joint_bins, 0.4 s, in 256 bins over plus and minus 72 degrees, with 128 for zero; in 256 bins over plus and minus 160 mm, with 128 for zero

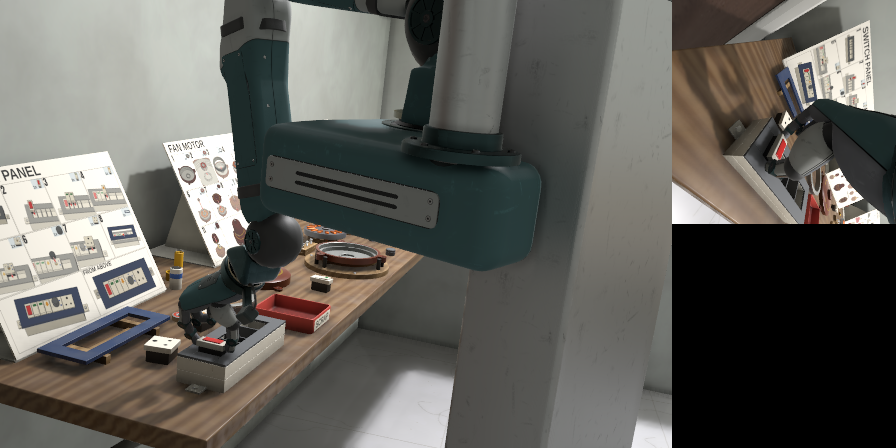R joints 6 73 124 -61 -38, 459 -53 63, 17 -39 -90, 92 39 1, 25, tips 15 19 124, 15 74 125, 7 45 64. Torso joints 860. Base. Camera -364 678 504, 62 -75 -22, -75 -65 10

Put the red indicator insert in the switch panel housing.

128 128 128 128 128 81 127 114 130 126 142 130 128 128 129 128 128 128 128
